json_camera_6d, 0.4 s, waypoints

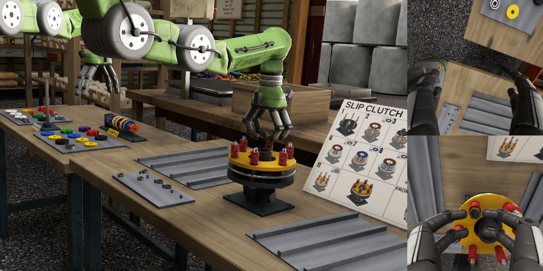R 166 14 1213, -6 97 22, 67 20 -72, 23, tips 18 -20 130, 18 20 131, -18 19 131, -18 -19 130. L -369 -155 1572, -6 97 22, 56 -15 81, 126, tips 19 74 147, 18 -74 147, -18 -74 146, -18 74 147. Base. Camera 1250, 6 -97 -22
{"right": {"position": [0.166, 0.014, 1.213], "rotation": [0.742, -0.108, 0.661, 0.668, 0.200, -0.717], "gripper": 0.023, "thumb": [0.018, -0.020, 0.130], "index": [0.018, 0.020, 0.131], "middle": [-0.018, 0.019, 0.131], "ring": [-0.018, -0.019, 0.130]}, "left": {"position": [-0.369, -0.155, 1.572], "rotation": [-0.825, -0.167, 0.540, 0.563, -0.149, 0.813], "gripper": 0.126, "thumb": [0.019, 0.074, 0.147], "index": [0.018, -0.074, 0.147], "middle": [-0.018, -0.074, 0.146], "ring": [-0.018, 0.074, 0.147]}, "base": [0.000, 0.000, 0.000]}

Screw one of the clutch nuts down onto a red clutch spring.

{"right": {"position": [0.171, 0.015, 1.210], "rotation": [0.509, -0.161, 0.846, 0.859, 0.159, -0.487], "gripper": 0.023, "thumb": [0.018, -0.020, 0.130], "index": [0.018, 0.020, 0.130], "middle": [-0.018, 0.020, 0.131], "ring": [-0.018, -0.020, 0.130]}, "left": {"position": [-0.369, -0.155, 1.572], "rotation": [-0.825, -0.167, 0.540, 0.563, -0.149, 0.813], "gripper": 0.126, "thumb": [0.018, 0.073, 0.148], "index": [0.018, -0.073, 0.147], "middle": [-0.018, -0.075, 0.146], "ring": [-0.018, 0.075, 0.146]}, "base": [0.000, 0.000, 0.000]}
